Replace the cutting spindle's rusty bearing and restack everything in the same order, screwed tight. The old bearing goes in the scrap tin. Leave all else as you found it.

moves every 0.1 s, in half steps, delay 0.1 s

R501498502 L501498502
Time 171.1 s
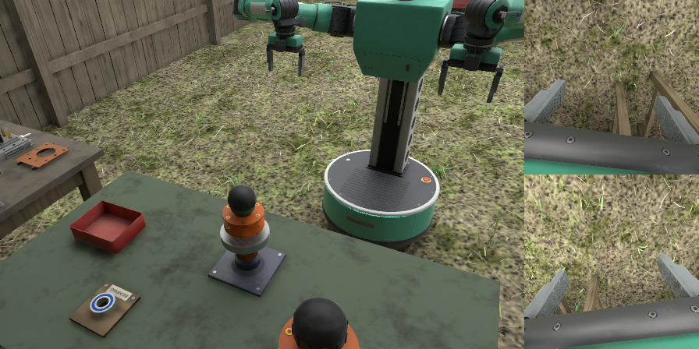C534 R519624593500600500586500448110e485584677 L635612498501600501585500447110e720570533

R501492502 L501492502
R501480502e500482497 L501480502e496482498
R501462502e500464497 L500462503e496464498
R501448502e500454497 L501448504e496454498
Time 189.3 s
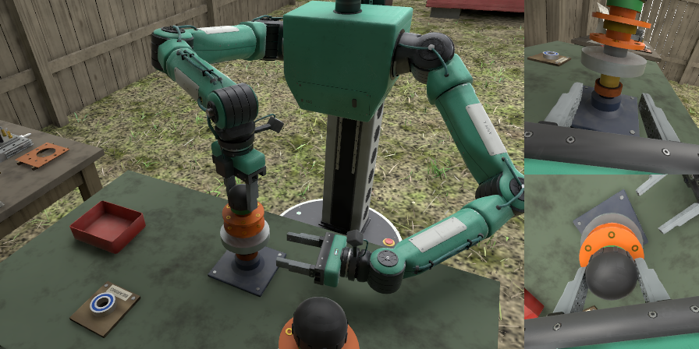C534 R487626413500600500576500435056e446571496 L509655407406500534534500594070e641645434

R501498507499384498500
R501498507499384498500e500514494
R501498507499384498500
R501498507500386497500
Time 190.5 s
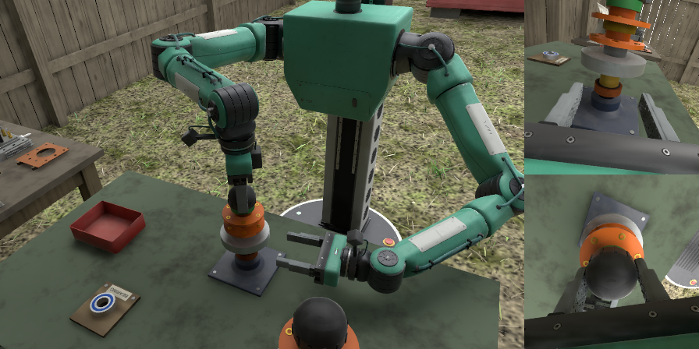C534 R487626413500600499481500598056e445576496 L509655407406500534534500594070e641645434

R500498506500384500500e502508499
R500498506500384500500
R500498506500384500500
R500498506500386500500e502506499
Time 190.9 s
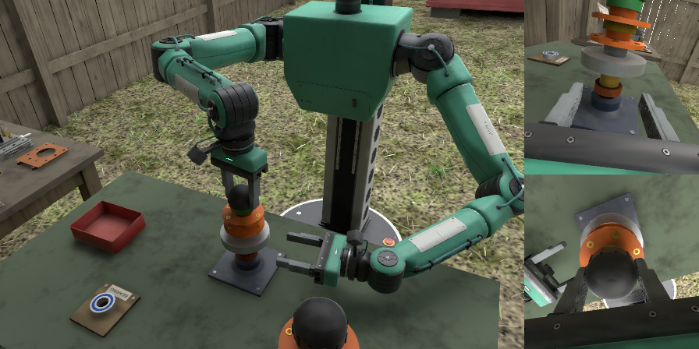C534 R487626413500600499415500552056e445577496 L509655407406500534534500594070e641645434

R500498506500390500500
R501498504500408500500
R501500504500436500516
R501500504500484500500
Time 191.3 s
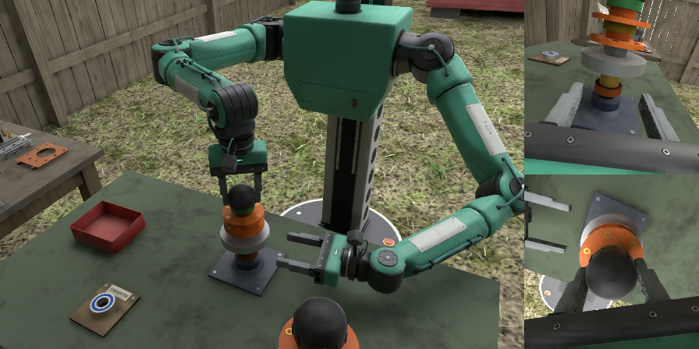C534 R487626413500600500401500484056e445579496 L509655407406500534534500594070e641645434

R501500504500534500500e505496496
R500498503500576500500
R500498503500602500500
R500498503500612500500e505500496
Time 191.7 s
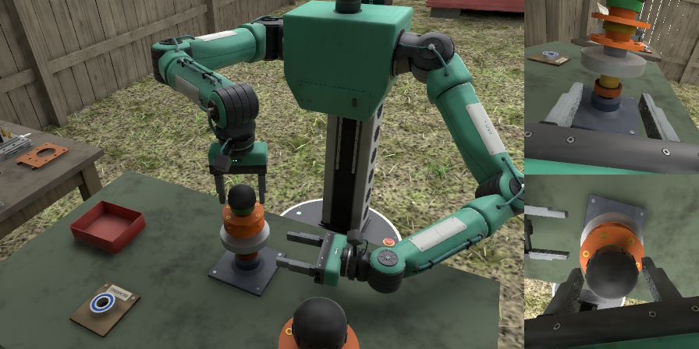C534 R487626413500600500401500514072e445578496 L509655407406500534534500594070e641645434

R498498504500614500500
R500498503500614500500e503490500
R500498503500614500500
R500496503500614500500
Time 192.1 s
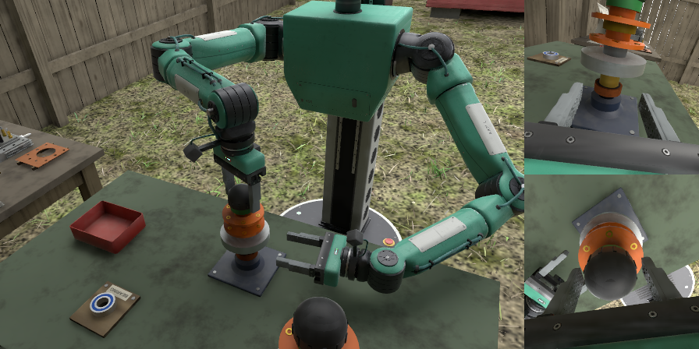C534 R487626413500600500442500582072e445577496 L509655407406500534534500594070e641645434

R500498503500616500500e505498496
R497500503500616500500
R500498503500614500500e503492500
R500498503502614499500
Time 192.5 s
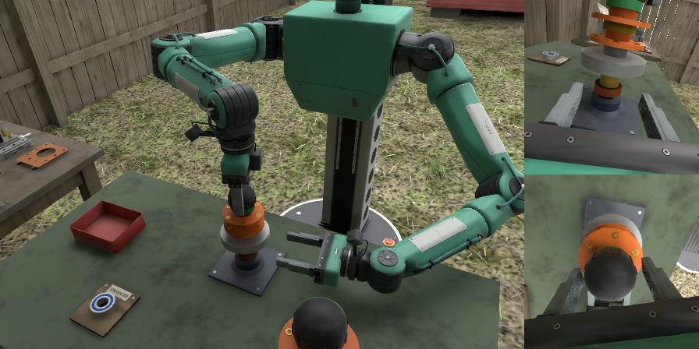C534 R487627413500600500522500598072e445576496 L509655407406500534534500594070e641645434

R500498503502614499500
R498500504500614500500e505494496
R498498504500614500500
R500496503500616500500
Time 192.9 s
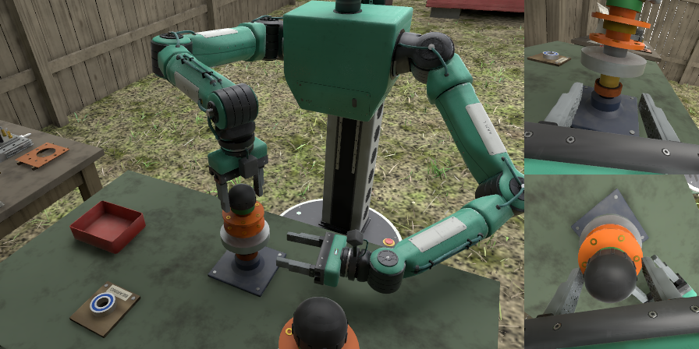C534 R487627413500600500586500551072e445575496 L509655407406500534534500594070e641645434

R500498503500616500500e504492499
R500500503500614500500
R500498503500614500500
R500498503502614499500e506492498
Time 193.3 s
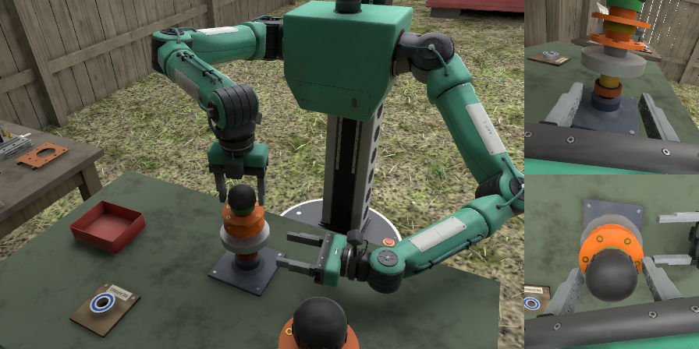C534 R487627413500600499596500471072e445572496 L509655407406500534534500594070e641645434

R500498503500614500500
R500496503500614500500
R500498503500614500500e506490498
R497498503500616500500
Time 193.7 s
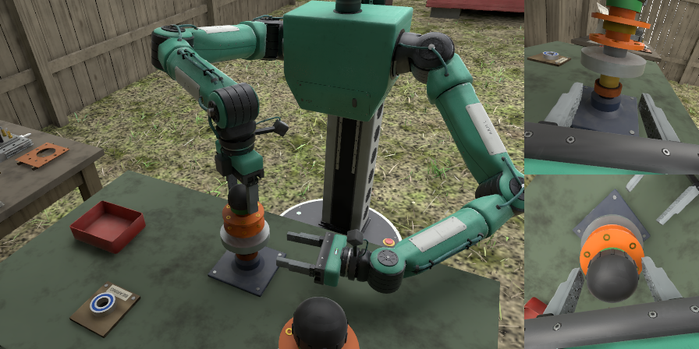C534 R488626413500600500545500411072e446570496 L509655407406500534534500594070e641645434

R498498504500614500500e506490498
R498498504500614500500
R500498503500612500500e507488499
R500498503500592500500
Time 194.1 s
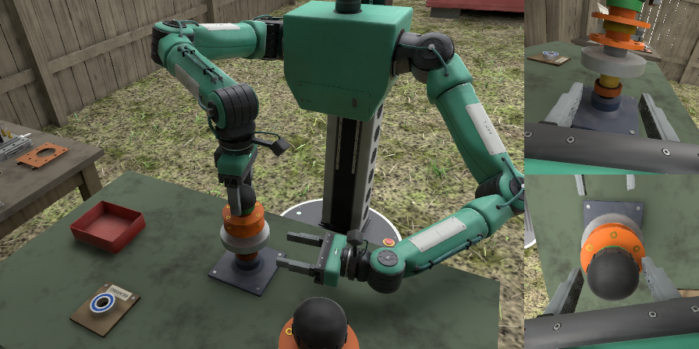C534 R487627413500600500465500406072e446568497 L509655407406500534534500594070e641645434

R500498503500566500500
R500498503500536500500
hold
hold
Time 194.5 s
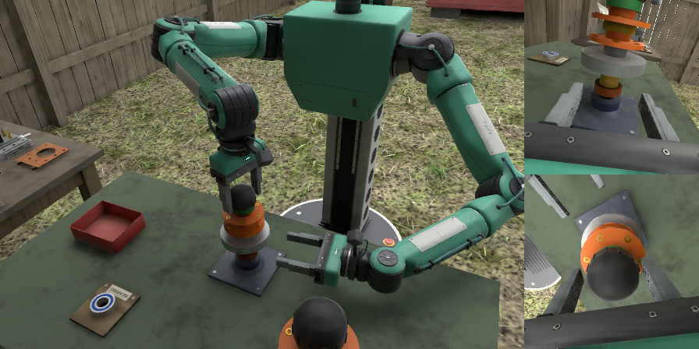C534 R487627413500600500430500428072e447566497 L509655407406500534534500594070e641645434

hold
R500498503499478498460
R500498503499452498460e500506497
R498498504500420500460
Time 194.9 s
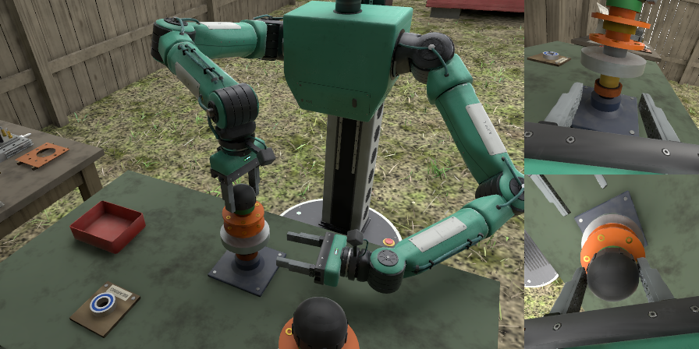C534 R487627413500600500438500422057e447566497 L509655407406500534534500594070e641645434

R501498504500398500490
R501498504500386500490e499518498
R501498504500384500490
R501498504500384500500e500516497
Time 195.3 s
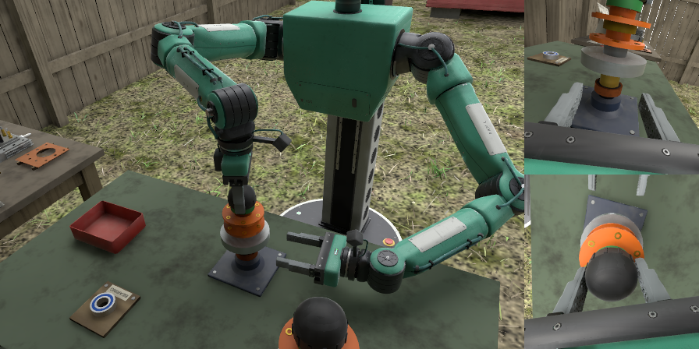C534 R487627413500600500505500400057e446568496 L509655407406500534534500594070e641645434

R502498506500384500500
R502498506499384498500e499512498
R501498507499386498500
R501498507499386498500
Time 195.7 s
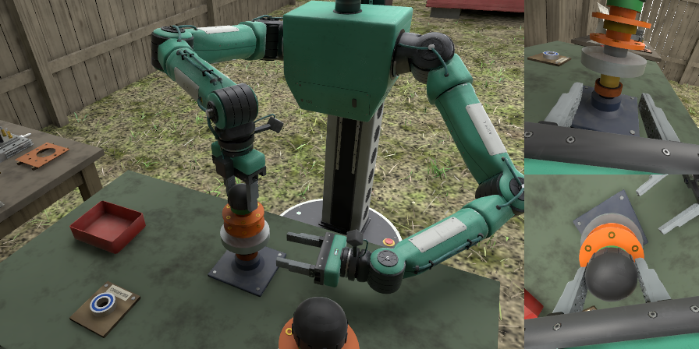C534 R487627413500600500576500435057e446571496 L509655406406500534534500594070e641645434

R501498507499384498500e500516494
R501498507499384498500
R501498507499384498500
R501498507499384498500e500510497
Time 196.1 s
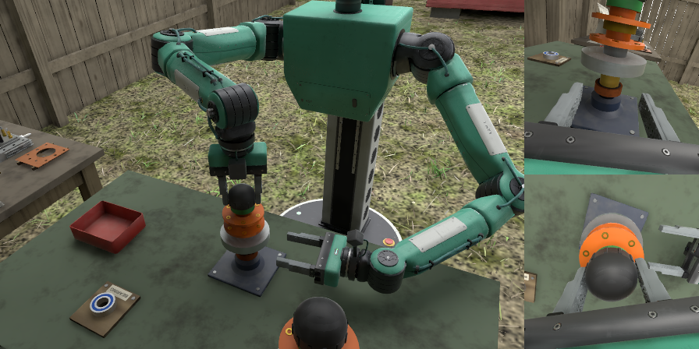C534 R487627413499600500599501512057e445573496 L509655407406500534534500594070e641645434

R501498507499384498500
R501498507502384499500
R501498507502384499500e503516495
R500498506499384498500
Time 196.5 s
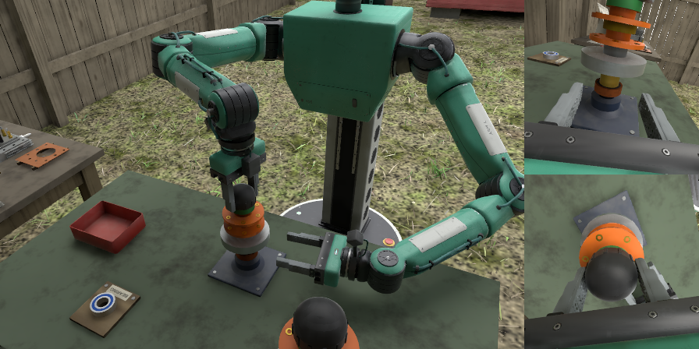C534 R487626413500600500559501581057e445575496 L509655407406500534534500594070e641645434

R500498506500384500500e502506499
R500498506500384500500
R500498506500384500500
R500498506500384500500e502508499
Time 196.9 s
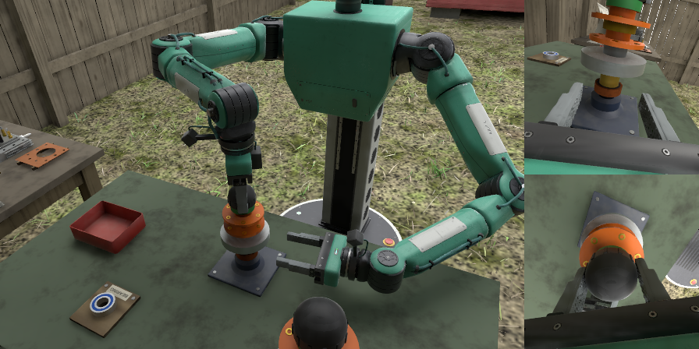C534 R487626413500600500481500598057e445576496 L509655407406500534534500594070e641645434

R500498506500384500500
R500498506500384500500
R500498506500384500500e502508499
R500498506500384500500
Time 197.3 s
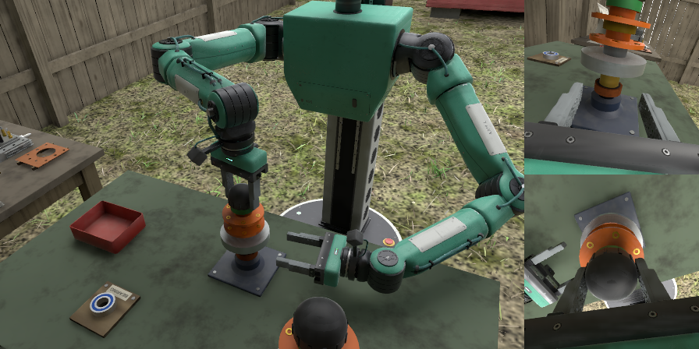C534 R487626413500600500415500553057e445578496 L509655407406500534534500594070e641645434

R500498506500388500500
R500498506500406500500
R501498504500436500515e505504496
R501498504500486500500
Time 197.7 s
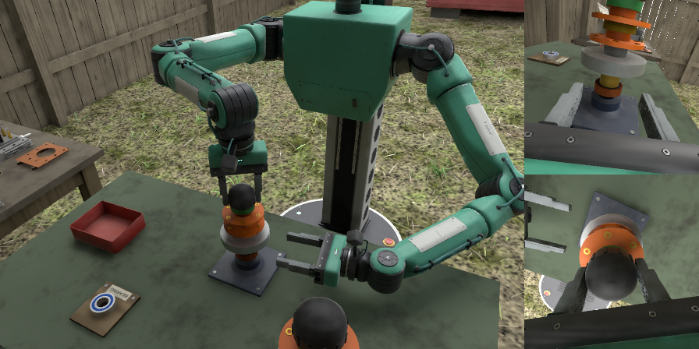C534 R487626413500600500401500484057e445579496 L509655407406500534534500594070e641645434

R501498504500532500500
R500500503500574500500e505500496
R498500501500600500500 L498498501
R500498503500612500500e501494502
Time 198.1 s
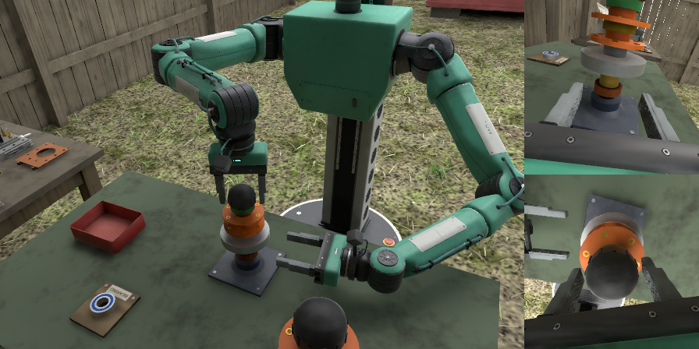C534 R487626413500600500400500504072e445579496 L509655407406500534534500594070e641645434

R498498504500614500500
R498496504500616500500e503496497
R500498503500616500500
R500498503500614500500e503490500
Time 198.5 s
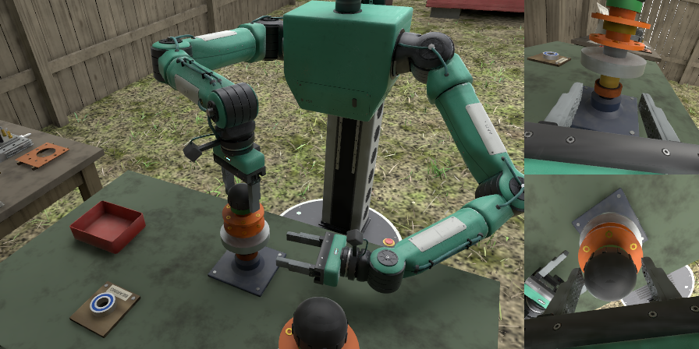C534 R487626413500600500443500582072e445578496 L509655407406500534534500594070e641645434

R500498503500614500500
R500496503500614500500
R500498503500616500500e505500496
R500498503500614500500
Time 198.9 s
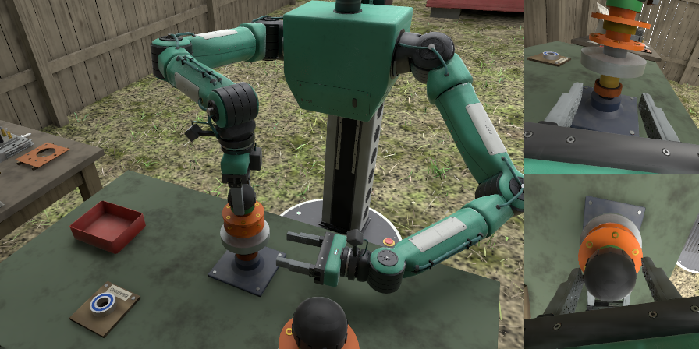C534 R487626413500600500521500598072e445576496 L509655407406500534534500594070e641645434

R500498503500614500500e504492499
R500498503502614499500
R498498504502616499500e503492500
R500498503500616500500
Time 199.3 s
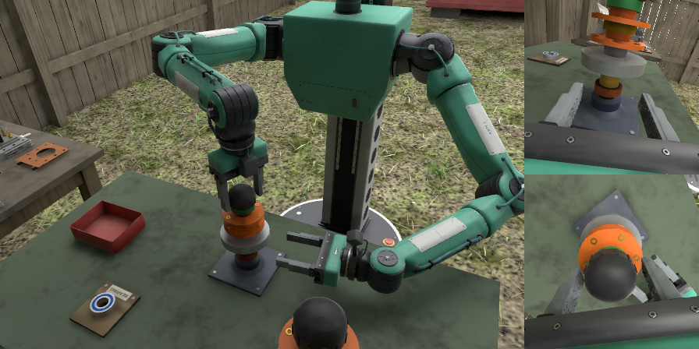C534 R487626413500600500586500551072e445575496 L509655407406500534534500594070e641645434

R500498503500614500500
R500498503500614500500e504490499
R498498504500616500500
R500496503500614500500
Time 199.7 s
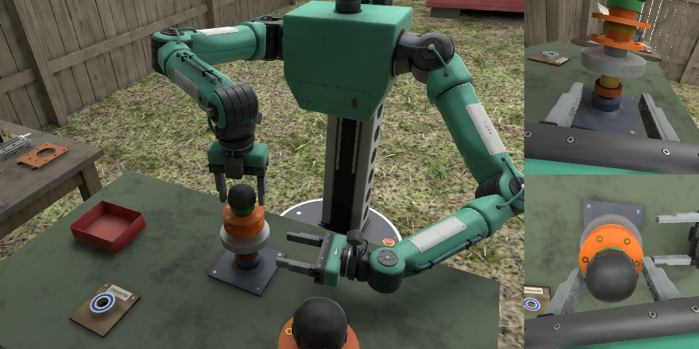C534 R487626413500600500596500471072e445573496 L509655407406500534534500594070e641645434

R500498503500614500500e504494499
R498498501500614500500
R500498503500614500500e507488496
R498500504500614500500
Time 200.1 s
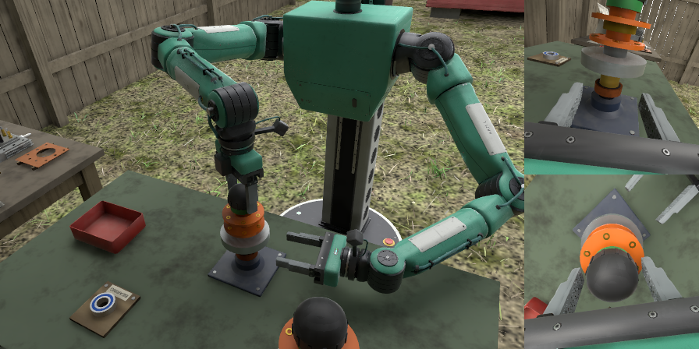C534 R487626413500600500544500410072e446570496 L509655407406500534534500594070e641645434

R498498504500614500500
R498498504500614500500e506490498
R500498503500612500500
R500496503500592500500
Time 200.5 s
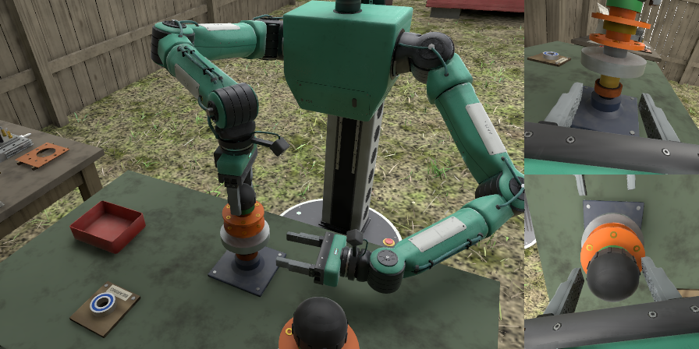C534 R487627413500600500474500403072e446568497 L509655407406500534534500594070e641645434

R500498503500566500500e506494498
R498498501500536500500
hold
hold
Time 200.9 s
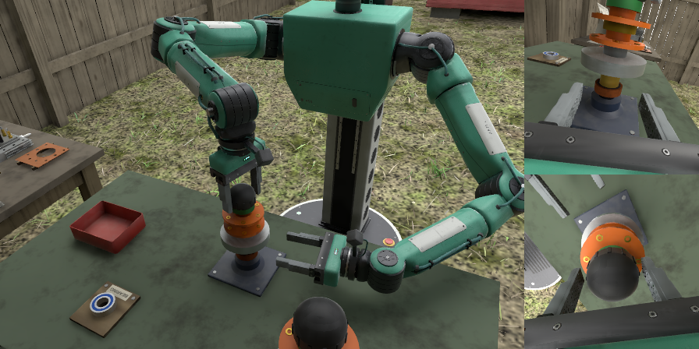C534 R487626413500600500430500428072e447565497 L509655407406500534534500594070e641645434

hold
R498498504499478498460
R498498504499452498460
R498498504500420500460e500512497
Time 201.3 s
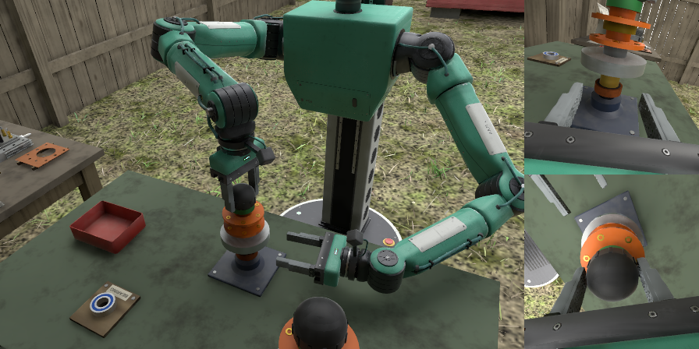C534 R487626413500600500434500425061e447566497 L509655407406500534534500594070e641645434

R501498504500398500490
R501498504500386500490
R502498506500384500490e500514497
R502498506499384498500
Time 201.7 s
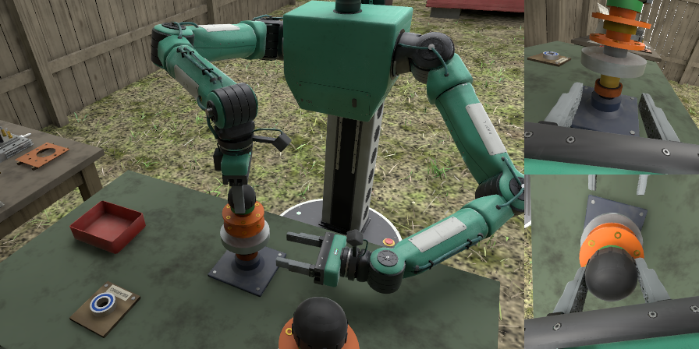C534 R487626413500600500504500400057e446569496 L509655407406500534534500594070e641645434

R502498506499384498500
R502498506499384498500e499514498
R502498506499384498500
R502498506499384498500
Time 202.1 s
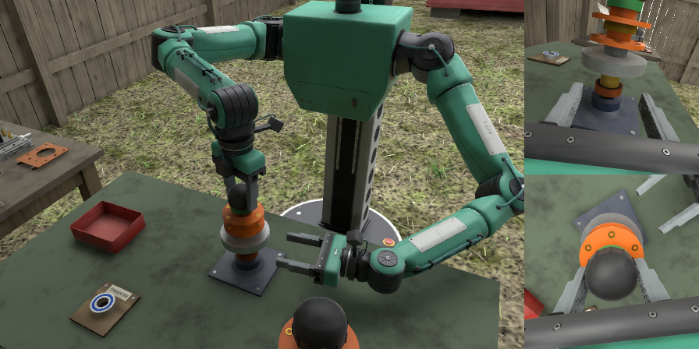C534 R487626413500600500576500435057e446571496 L509655406406500534534500594070e641645434

R501498507499384498500e500516494
R501498507499384498500
R501498507500384497500
R501498507500384497500e500514497
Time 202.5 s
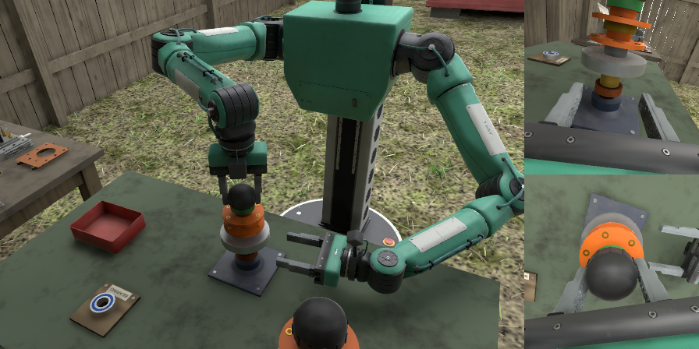C534 R487626413499600500599501512057e446573496 L509655406406500534534500594070e641645434

R501498507500384497500
R501498507500384497500e502510496
R501498507502384499500
R501498507502386499500
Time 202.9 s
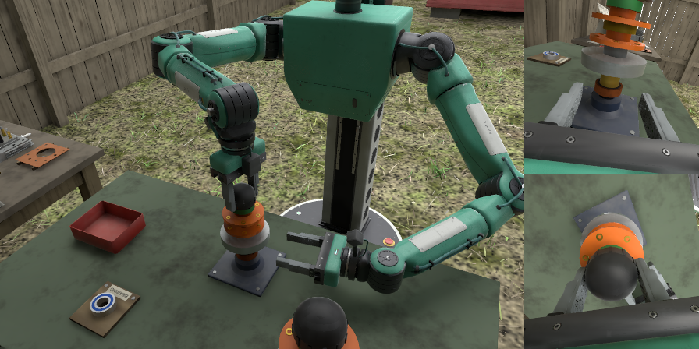C534 R487626413499600499559501581057e445575496 L509655407406500534534500594070e641645434

R500498506502384499500e503508497
R500498506502384499500
R500498506502384499500
R500498506502384499500e503508497
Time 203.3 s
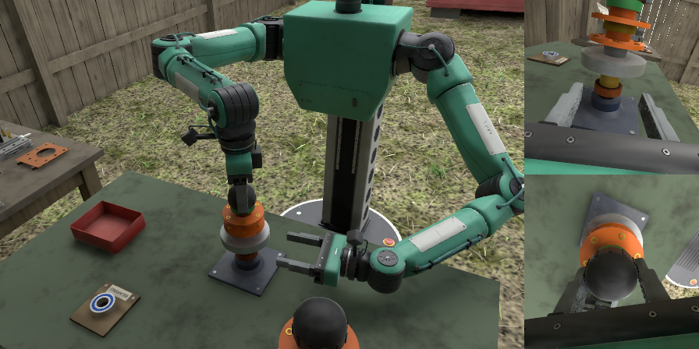C534 R487626413500600499481501598057e445576496 L509655407406500534534500594070e641645434

R500498506500384500500
R500498506500384500500
R500498506500386500500
R500498506500386500500e503504497
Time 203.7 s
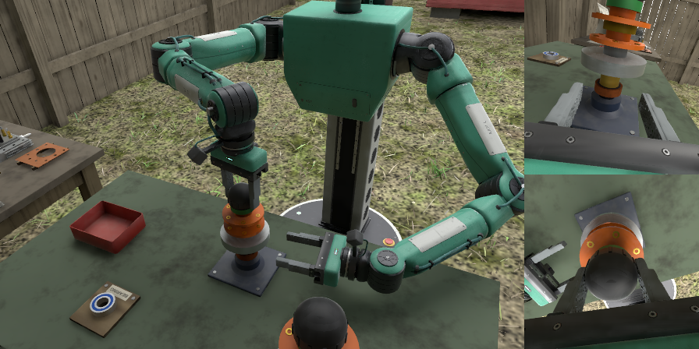C534 R487626413500600499420500560057e445578496 L509655407406500534534500594070e641645434

R500498506500390500500
R501498504500408500500
R501498504500436500515
R501498504500484500500
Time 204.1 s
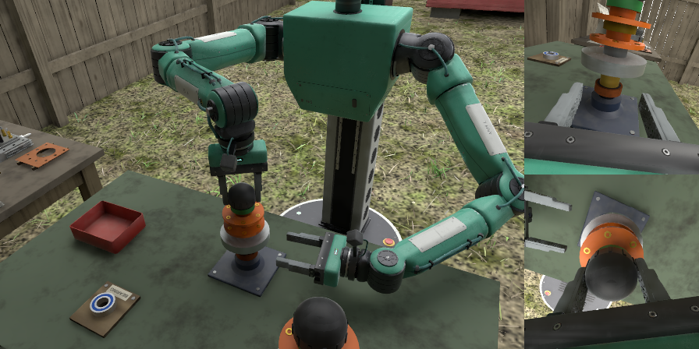C534 R487626413500600500401500484057e445579496 L509655407406500534534500594070e641645434

R501498504500530500500e505496496
R500498503500570500500
R498498501500596500500
R500498503500608500500e505498496
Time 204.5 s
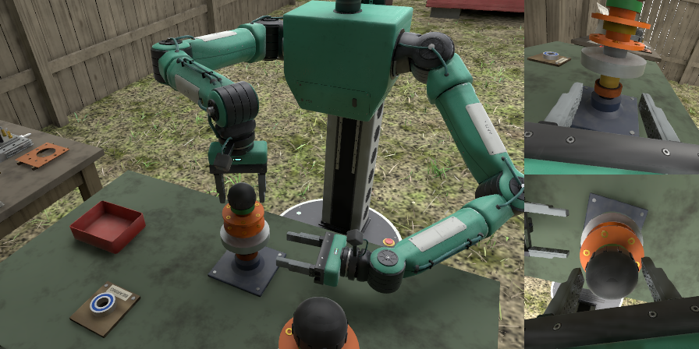C534 R487626413500600500401500512072e445578496 L509655407406500534534500594070e641645434

R500496503500608500500
R500496503500608500500e503492500
R500496503500610500500
R498496504500610500500
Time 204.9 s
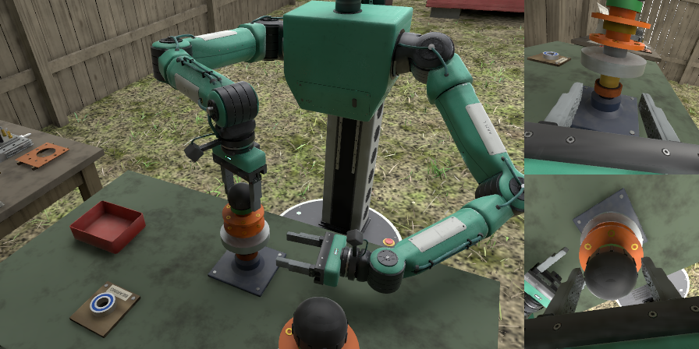C534 R487626413500600500438500578072e445577496 L509655407406500534534500594070e641645434

R498498504500610500500e503496497
R498498504500608500500
R500496503500608500500
R501498502502610499500e506492498
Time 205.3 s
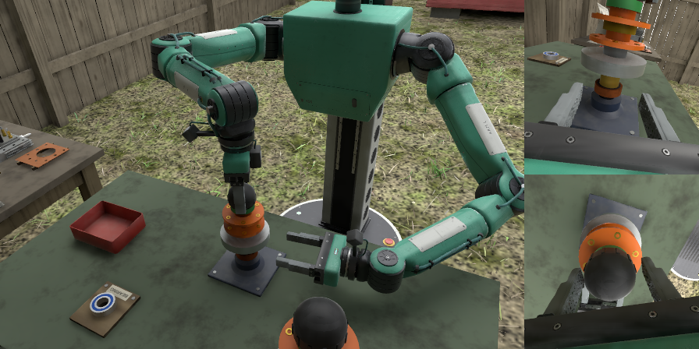C534 R487625413500600499511501599072e445576496 L509655407406500534534500594070e641645434

R500498503502608499500
R500496503500608500500
R498496504500608500500
R498496501500608500500e504492499
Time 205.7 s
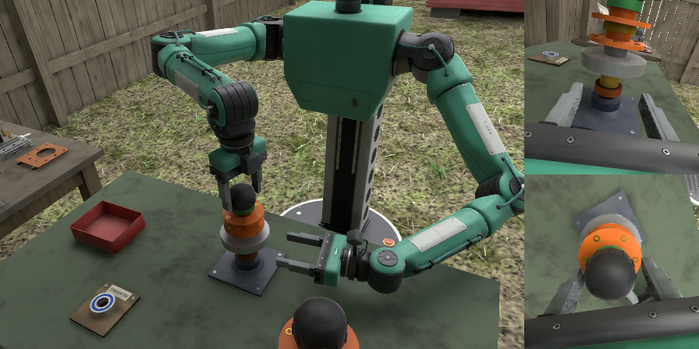C534 R487625413500600500578500562072e445574496 L509655407406500534534500594070e641645434

R500496503500608500500
R500496503500610500500
R498498504502610499500e504490499
R497498503502608499500
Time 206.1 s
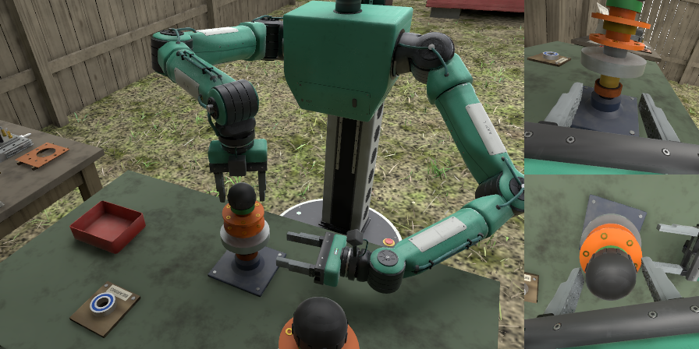C534 R487625413500600500599500489072e445573496 L509655407406500534534500594070e641645434

R500496503500608500500
R500498503501608502500
R500498503500608500500e506490498
R500498503500610500500
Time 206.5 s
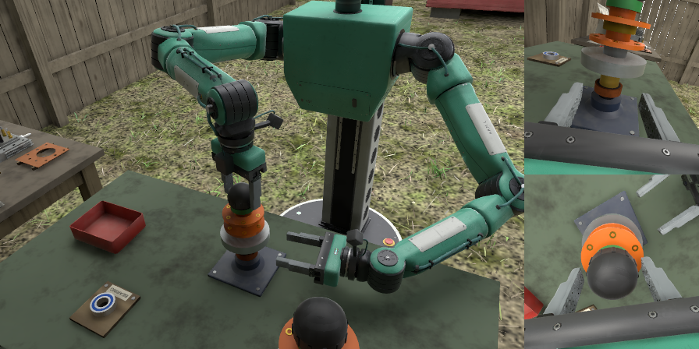C534 R487625413500600500563500423072e446571496 L509655407406500534534500594070e641645434

R500496503500606500500
R500496503500588500500e506492498
R500496503500564500500
R498498504500534500500
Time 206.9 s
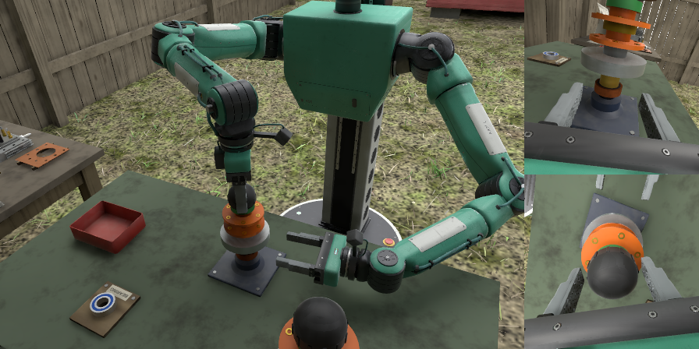C534 R487625413500600500500500400072e446568496 L509655407406500534534500594070e641645434

R498500504
hold
hold
R500498503500478500460
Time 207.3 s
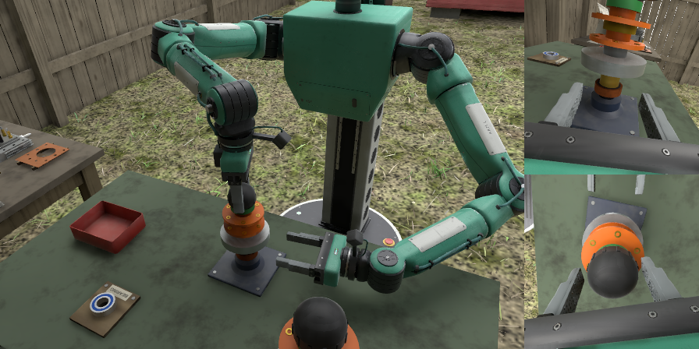C534 R487625413500600500490500400072e447567497 L509655407406500534534500594070e641645434

R500498503500454500460
R500498503499426498460e500510497
R500498506499404498460
R500498506500392500490
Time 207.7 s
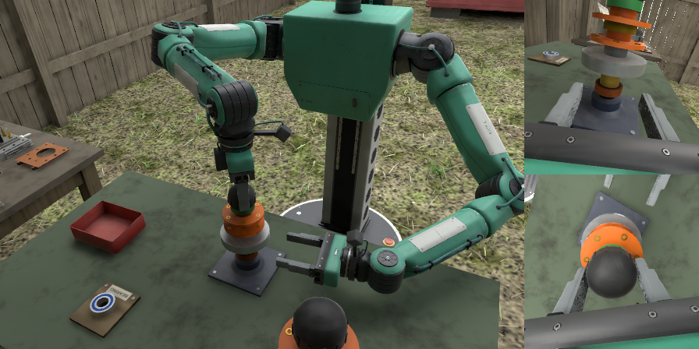C534 R487625413500600500528500404057e446568497 L509655406406500534534500594070e641645434

R500498506500390500490e500514497
R500498506499392498490
R500498506499390498500
R500498506499390498500e500512497
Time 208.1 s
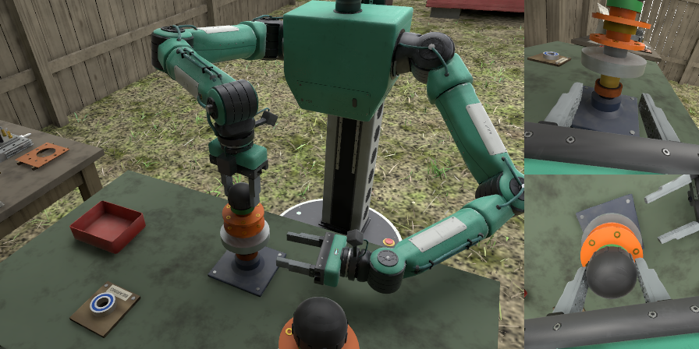C534 R487625413500600500587500451057e446571496 L509655406406500534534500594070e641645434

R501498504499390498500
R501498504499390498500
R501498504499390498500e500512497
R500498506499392498500
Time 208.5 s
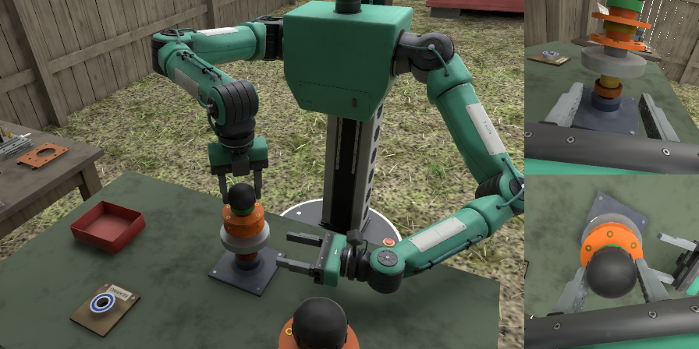C534 R487625413499600500598501518057e446573496 L509655407406500534534500594070e641645434

R500498506500392497500
R500498506500390497500e502512496
R501498504500390497500
R501498504500392497500
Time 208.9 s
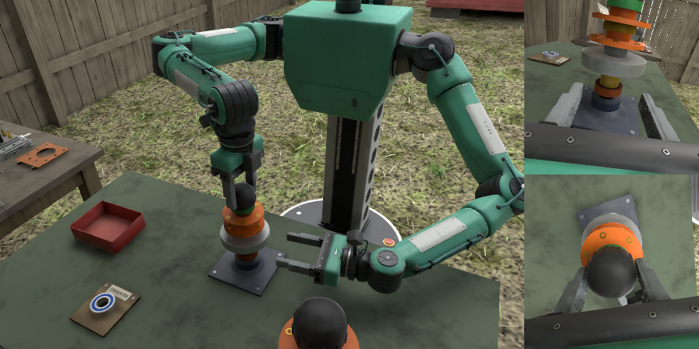C534 R487625413499600500549501587057e445574496 L509655407406500534534500594070e641645434

R502498506500390497500e503510495
R501498507502390499500
R501498507500390500500
R501498504500392500500e503508497
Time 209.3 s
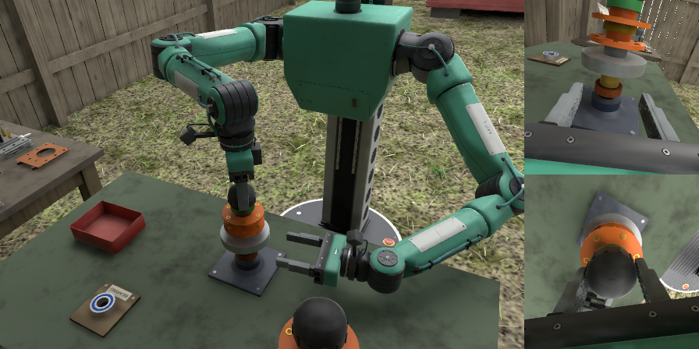C534 R487625413500600500483500599057e445576496 L509655407406500534534500594070e641645434

R501498504502394499500
R501498504502412499500
R501496504500436500500
R500494506500464500500
